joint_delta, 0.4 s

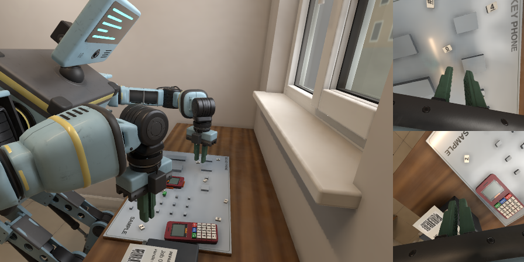R joints 135 59 -90 114 -82 96 -94, 477 -289 114, 0 0 -100, 52 86 0, 6. L joints 120 27 -82 90 86 -96 -56, 561 118 55, -1 -1 -100, 88 -47 0, 21. Torso joints 280. Base. Camera 613 -682 460, -8 94 -34, 99 10 4

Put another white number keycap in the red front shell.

R499500499500499499500502 L509520496350490511644500 B500500500
